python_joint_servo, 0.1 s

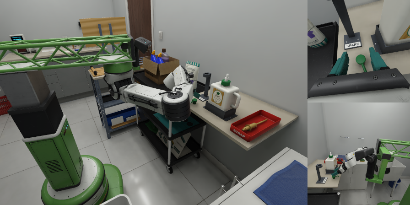R joints 65 96 -83 137 -132 64 70, 791 42 78, 80 21 -57, 25 -97 0, 58. Torso joints 306. Base. Camera 327 -780 553, 19 84 -51, 97 -24 -3
arm.servo_j([1.138, 1.670, -1.451, 2.399, -2.299, 1.126, 1.225])
arm.gripper.move(0.058)
torso.move(0.306)
base.move(0.000, 0.000, 0.000)

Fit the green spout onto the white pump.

arm.servo_j([1.126, 1.628, -1.498, 2.391, -2.360, 1.126, 1.226])
arm.gripper.move(0.055)
